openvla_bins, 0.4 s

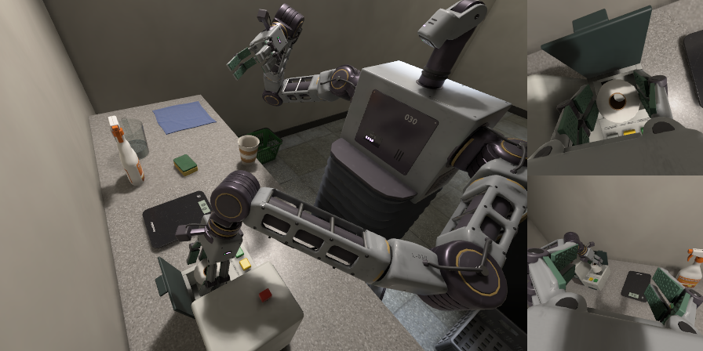R -48 -287 652, -53 77 -36, -68 -14 72, 112. L -134 218 551, -37 79 49, -52 -61 60, 69. Camera 708, 6 -72 -69

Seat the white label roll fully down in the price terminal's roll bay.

128 128 128 128 128 128 255 126 156 154 128 128 128 135
